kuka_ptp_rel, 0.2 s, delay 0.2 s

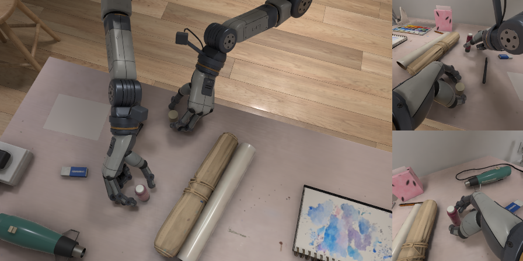R joints 50 -3 -44 35 6 -24 92, 674 26 794, 37 65 -66, 86 -50 -1, 40, tips 15 20 124, 24 74 125, 6 75 125, -10 40 66, -22 39 60. L joints 2 14 -31 108 -11 -55 83, 460 34 773, 32 -54 -78, -87 -49 -2, 40, tips 15 -19 124, 24 -74 125, 6 -74 125, -10 -40 66, -22 -39 60. Torso joints 542. Camera 794 177 1511, -39 -10 -92, -29 96 2

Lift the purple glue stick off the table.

R: GRIP(27.3)
R: SET_thumb({thumb_x 0.1, thumb_y 3.2, thumb_z 0.0})
R: SET_index({index_x 0.0, index_y -2.6, index_z 0.0})
R: SET_middle({middle_x 0.0, middle_y -3.7, middle_z 0.0})
L: GRIP(28.4)
L: SET_thumb({thumb_x 0.1, thumb_y -2.2, thumb_z 0.0})
L: SET_index({index_x 0.0, index_y 2.6, index_z 0.0})
L: SET_middle({middle_x 0.0, middle_y 3.7, middle_z 0.0})
